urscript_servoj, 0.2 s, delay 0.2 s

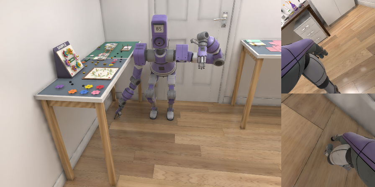R joints 29 11 41 40 7 -27 50, 129 -458 30, -5 34 -94, -10 -94 -33, 0, tips 33 78 95, 24 134 107, 5 40 64, -10 38 58. L joints 74 82 34 135 101 -112 44, 399 325 792, 0 0 -100, -100 0 0, 96, tips 15 12 123, 21 -106 124, 4 -106 125, -13 -107 122. Torso joints 23. Base. Camera 1902 166 1346, -86 -18 -48, -18 98 -5
servoj([0.5113, 0.1975, 0.7221, 0.6967, 0.1283, -0.4741, 0.8734]) # right
rq_move(255) # right
set_thumb([0.033, 0.078, 0.095]) # right
set_index([0.024, 0.134, 0.107]) # right
set_middle([0.005, 0.040, 0.064]) # right
set_ring([-0.010, 0.038, 0.058]) # right
servoj([1.2967, 1.4231, 0.5921, 2.3594, 1.7623, -1.9602, 0.7692]) # left
rq_move(0) # left
set_thumb([0.015, 0.012, 0.123]) # left
set_index([0.021, -0.106, 0.124]) # left
set_middle([0.004, -0.106, 0.125]) # left
set_ring([-0.013, -0.107, 0.122]) # left
set_torso([0.023])
set_base([0.000, 0.000, 0.0000])

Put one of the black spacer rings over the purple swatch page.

servoj([0.4863, 0.1094, 0.7335, 0.8193, 0.0356, -0.5202, 0.9363]) # right
rq_move(254) # right
set_thumb([0.033, 0.079, 0.095]) # right
set_index([0.025, 0.134, 0.108]) # right
set_ring([-0.010, 0.038, 0.059]) # right
